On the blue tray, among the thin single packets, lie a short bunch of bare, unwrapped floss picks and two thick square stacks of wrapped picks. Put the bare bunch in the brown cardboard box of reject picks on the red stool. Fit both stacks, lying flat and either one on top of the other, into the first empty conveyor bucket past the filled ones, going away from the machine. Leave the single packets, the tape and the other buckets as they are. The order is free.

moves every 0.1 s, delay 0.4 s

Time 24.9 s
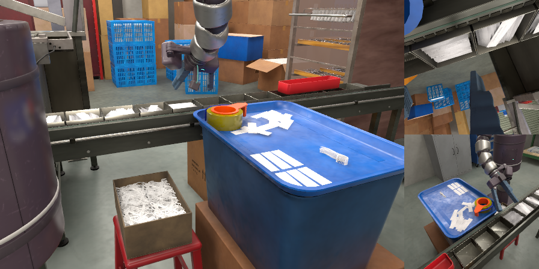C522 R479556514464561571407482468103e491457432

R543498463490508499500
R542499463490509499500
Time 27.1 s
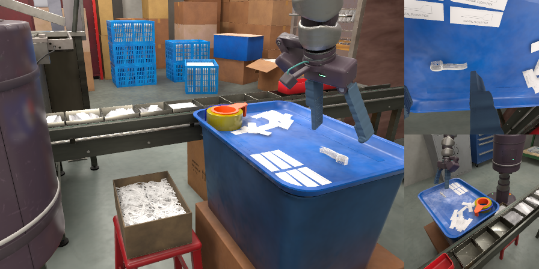C522 R571563433527591531436492577103e515446394

hold
hold
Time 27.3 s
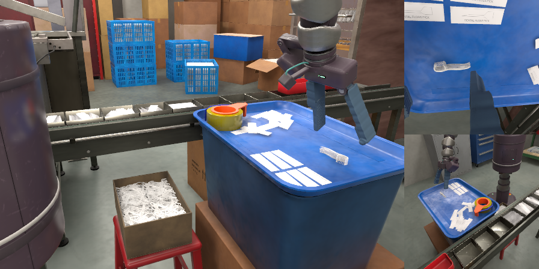C522 R571563433528591531438492578103e514446394

R501504503500503500500
R503511506500507500500
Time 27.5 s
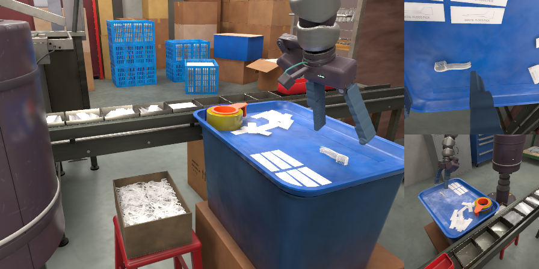C522 R571563433528591531438493578103e514445394

R504518508499510500500
R504521507500511500500
R503522507500508500500
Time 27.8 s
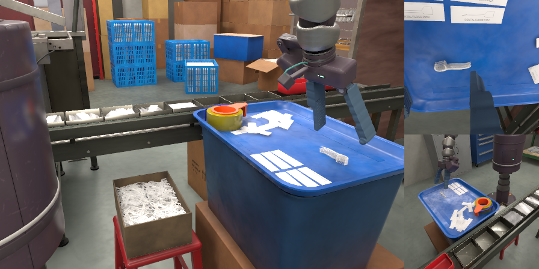C522 R571563433528591531438493578103e514445394

R503519505500505499500
R502515503
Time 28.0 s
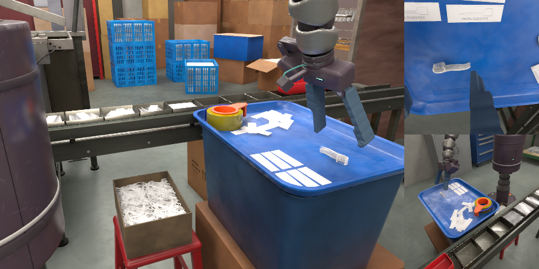C522 R572566434529591529443493582103e514448397

R499512501
R499506500
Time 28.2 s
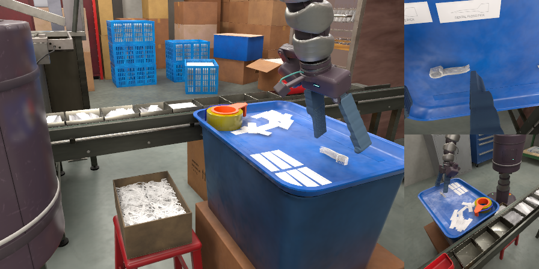C522 R574572437531592525451493587103e515456401

hold
hold
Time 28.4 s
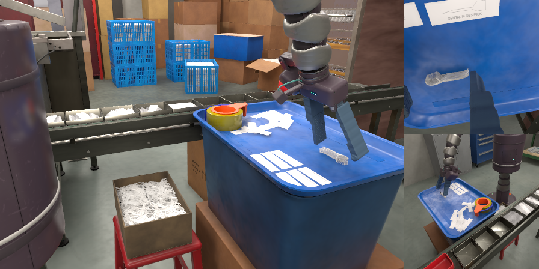C522 R575575438532591524453493588103e515458402

R499498499500500500472
hold
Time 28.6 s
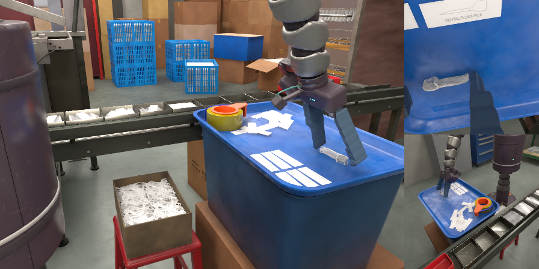C522 R575579438533591524453493588103e515461403

hold
hold
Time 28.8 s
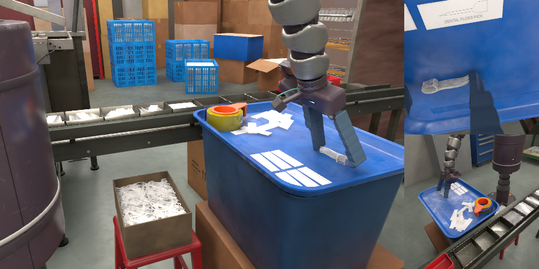C522 R575579438533591524453493588103e515461403

hold
hold
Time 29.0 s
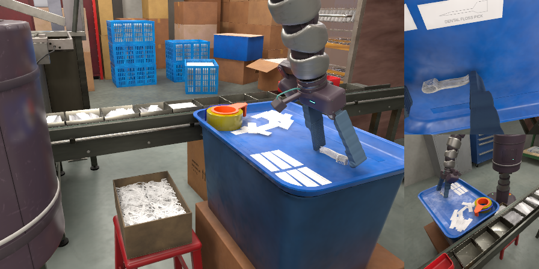C522 R575579438533591524453493588102e515461403

hold
hold
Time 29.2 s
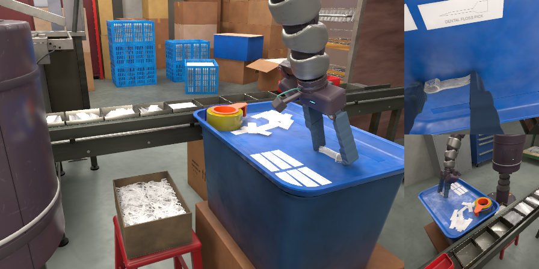C522 R575579438533591524453493588080e515461403

R497487500
R495475501500501499500
R487466503501503500500
R478462506502505502500
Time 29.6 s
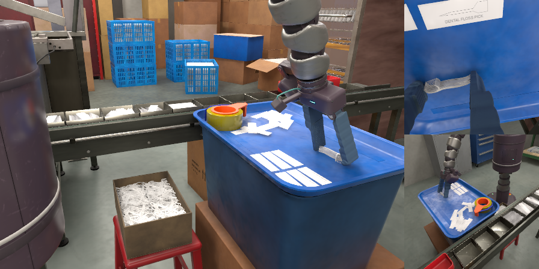C522 R575579438533591524453493588080e515461403

R463469509501506504500
R453481513501505505500
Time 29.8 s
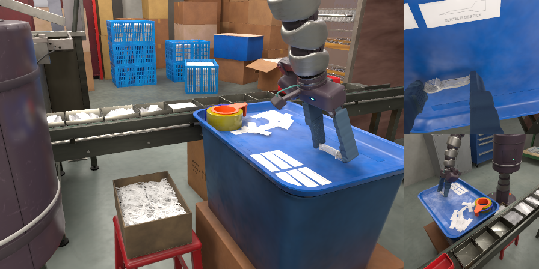C522 R574574438534591524454493589080e514456403

R447493513500503505500
R446496513499502503500
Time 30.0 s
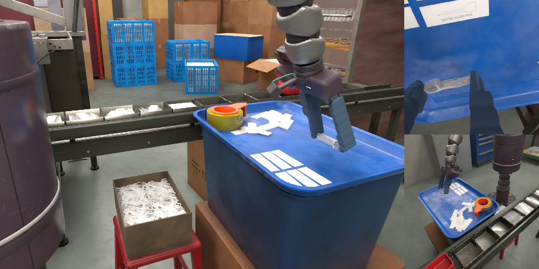C522 R572568439535590525456492590080e512452403

R445498514497500502500
R445499514497497500500
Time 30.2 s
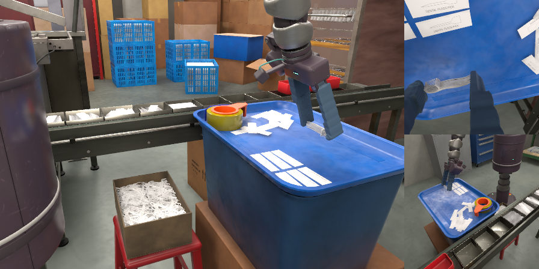C522 R560562442533591524461489592080e505441407

R447499513496494499500
R446499513496492499500
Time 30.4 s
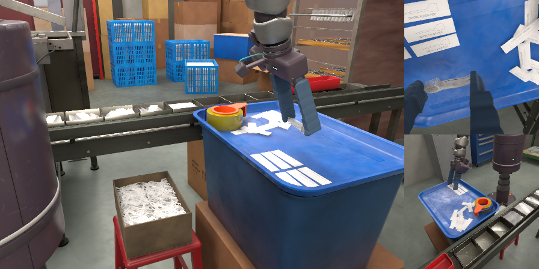C522 R552562444532592524463489592080e502439409

R446499513495489499500
R448497515496487498500
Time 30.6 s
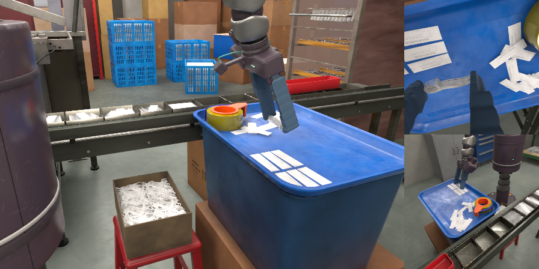C522 R540561448532592522462491592080e495436415

R446498514496485498500e467495517
R447499514497484498500e470498514
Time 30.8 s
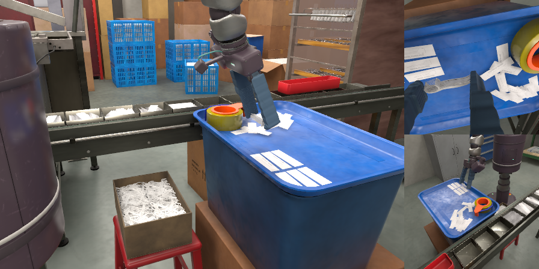C522 R525562451531593521456495590080e484434422

R446501514497483498500e470499513
R446502515497482498500
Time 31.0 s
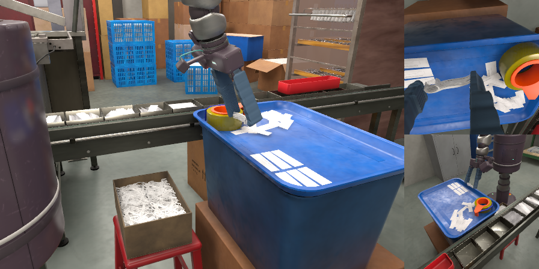C522 R517562454531593521449498586080e480433425

R449507514497482499500
R449515514498482500500
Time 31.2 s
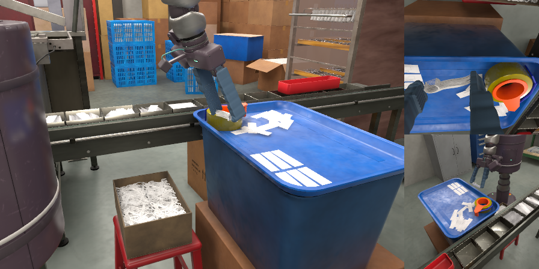C522 R505561457531592522440501580080e472431429

R454523513499483500500
R457530512499484499500
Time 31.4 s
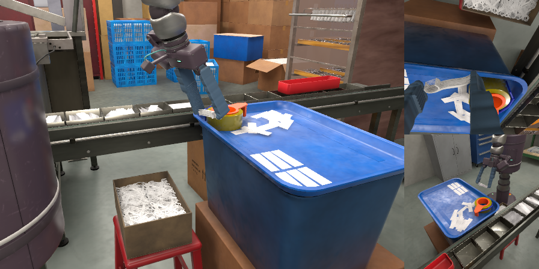C522 R493562460530592524430505571080e465431432

R463536509499486499500
R467541509500488499500
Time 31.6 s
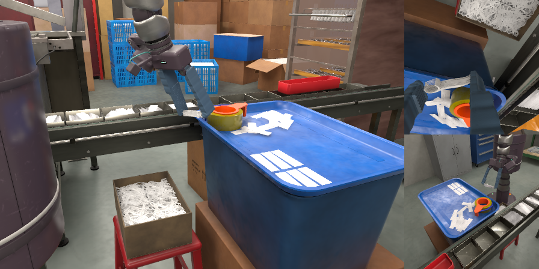C522 R479566464527593526419508558080e455434438

R471544508501489500500
R473544507502490500500
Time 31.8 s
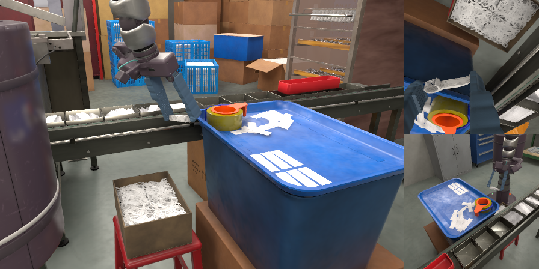C522 R472571466526593527414509550080e452437441

R475545506503492500500
R476546505504493500500
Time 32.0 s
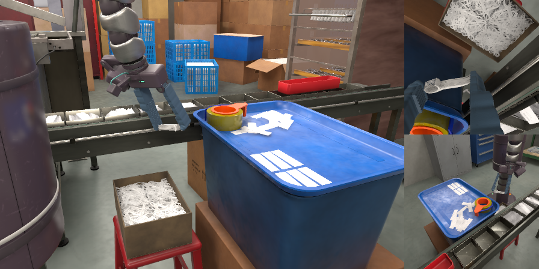C522 R463582469523593529409511539080e445450448

R480548505505495501500
R483550504505497501500e501558496
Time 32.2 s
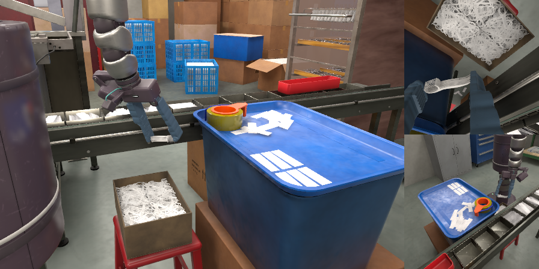C522 R457592471521593531406511532080e442461451

R488549504507500502500e501559493
R494546502509503502500
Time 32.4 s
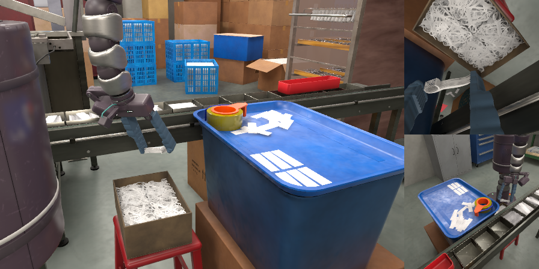C522 R451603473520592534404511527080e439472453

R497540501510505502500
R499532500511507502500
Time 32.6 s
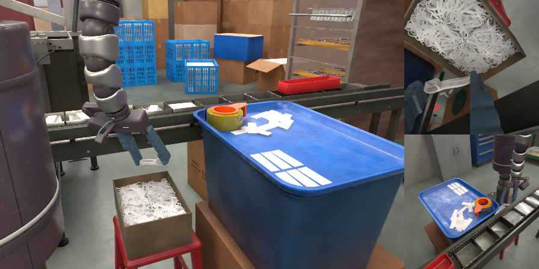C522 R447614474518591537403509524080e438484454

R501523499512509503500
R502514501512509503500
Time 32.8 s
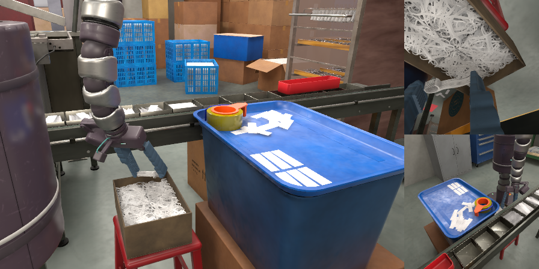C522 R446622475517590541404507526080e438491453

R502505500508506502500
R501500499
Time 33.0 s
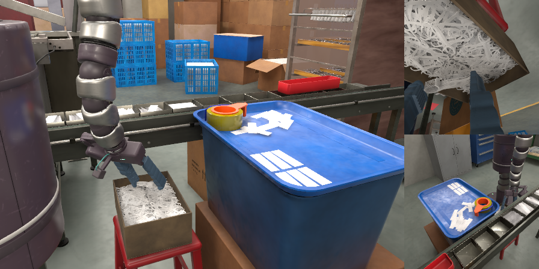C522 R445631475517587546405503530080e436503451

hold
hold
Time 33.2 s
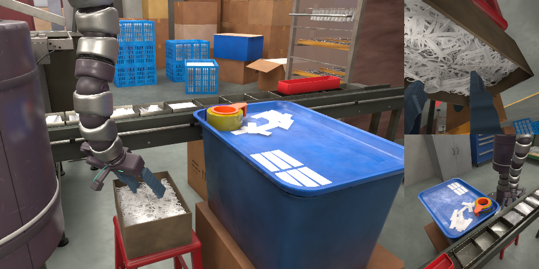C522 R445636475519583552407498536080e434512449

hold
hold
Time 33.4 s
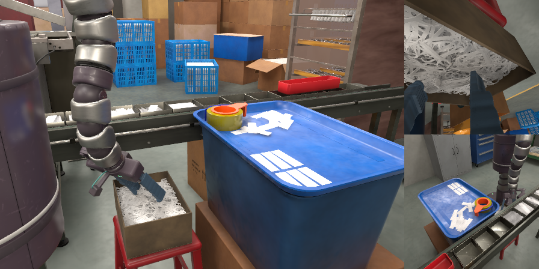C522 R445636476519581556408495539080e433516447

R501500499
hold
R501499499
hold
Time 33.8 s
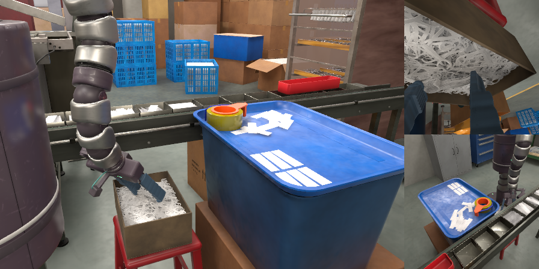C522 R445636476520581556408495539080e433516447

hold
hold
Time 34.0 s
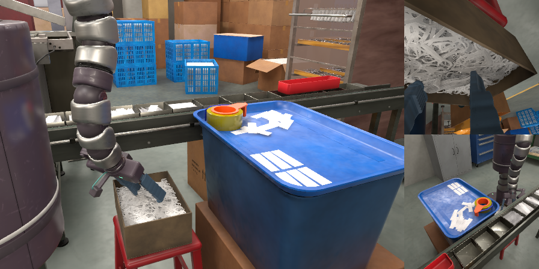C522 R445637475520581556408495539080e434517447

R500501500
R500503500
R500504499
R500504499
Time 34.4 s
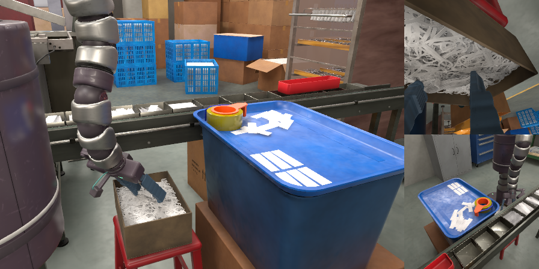C522 R445637475520581556408495539080e434517446

R500503500
R500503501
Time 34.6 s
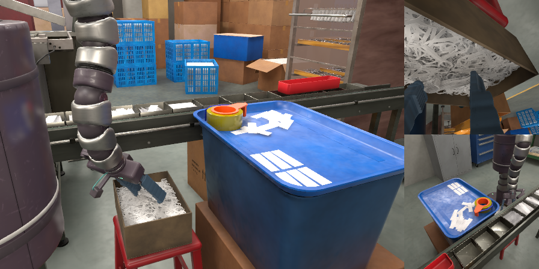C522 R445638475520581556408495539080e434517446

R500503501
R500503500
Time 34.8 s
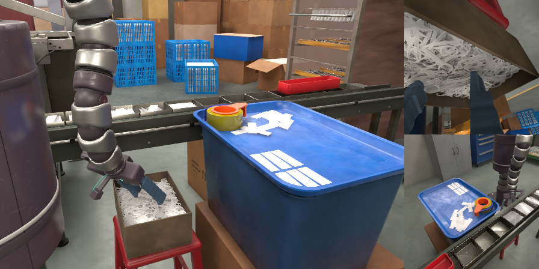C522 R445639475520581556408495539080e433519446

R500498500
hold
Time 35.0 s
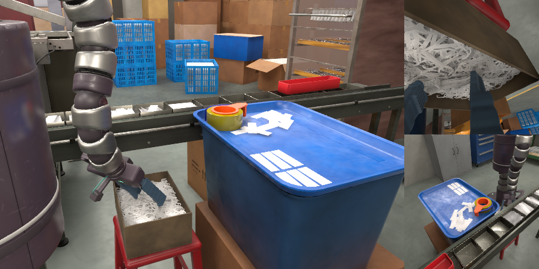C522 R445640475520581556408495539080e433520446

hold
hold
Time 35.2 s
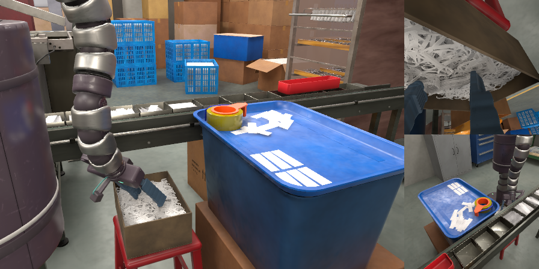C522 R445641475520581556408495539080e433520446

hold
hold
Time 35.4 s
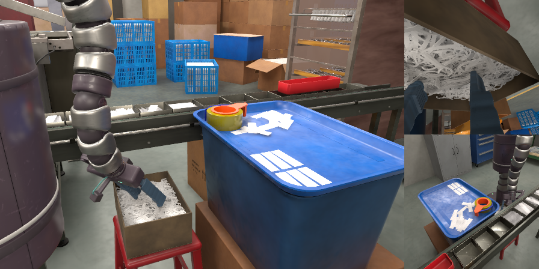C522 R445640475520581556408495539080e433520446

R500499499500500500516
hold
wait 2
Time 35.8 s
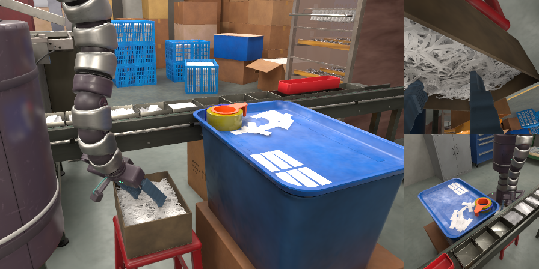C522 R445640475520581556408495539080e433520446

R500495499
R499487498
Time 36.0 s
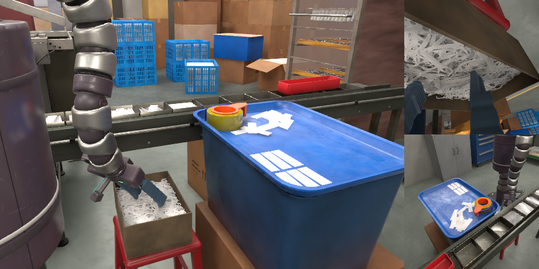C522 R445640475520581556408495539088e433520446

R499476498
R499467497499500501500
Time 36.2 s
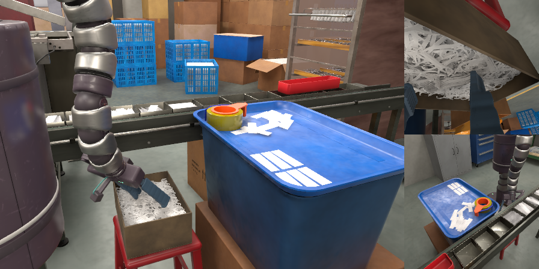C522 R445640475520581556408495539096e433520446

R498462495498500502500
R499460496498500502500
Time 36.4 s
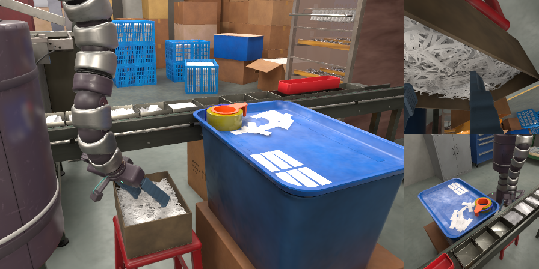C522 R445638475520581556408495539096e433518446

R499463495497500501500
R499469496497500501500
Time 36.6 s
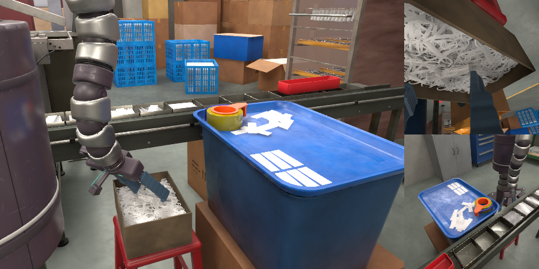C522 R445633474520581555408495539096e434515447

R499475498498499501500
R499484498498499501500
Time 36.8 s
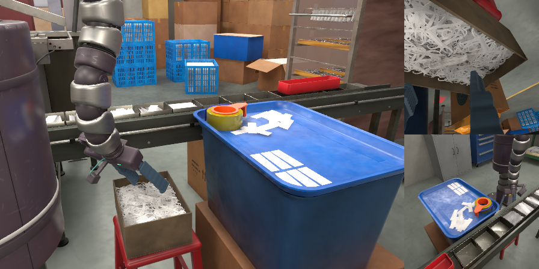C522 R445622474518582554408495540096e439502447

R499489498499500501500
R500494498
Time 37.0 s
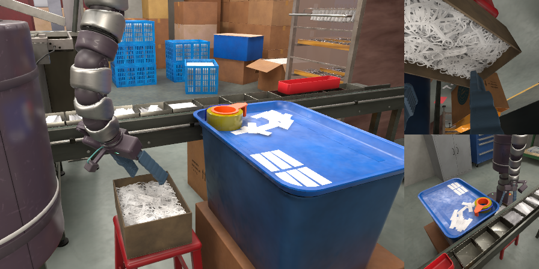C522 R445617473518583552408495540096e440498447

hold
R500499499
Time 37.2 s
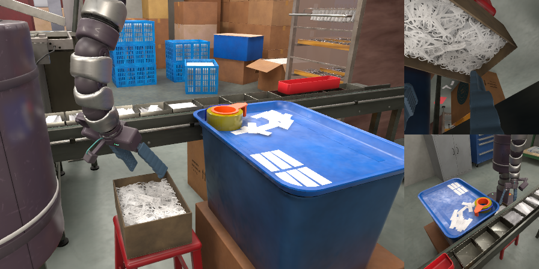C522 R445612473517584551408495539096e442491447

hold
hold
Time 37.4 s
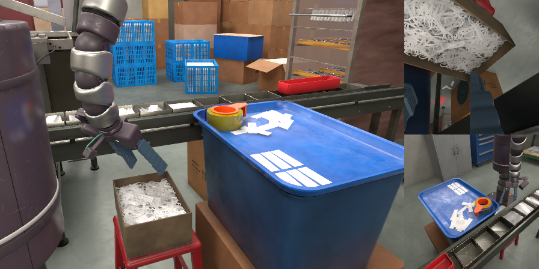C522 R444610472517585551408495540096e443488447

hold
hold
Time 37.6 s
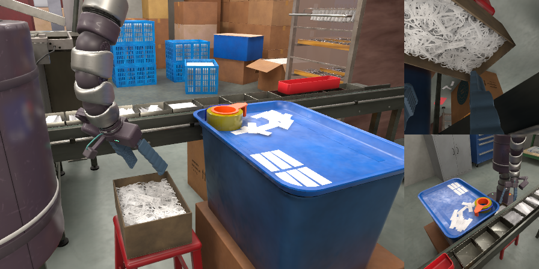C522 R445610472517585550408495540096e443488447

hold
hold
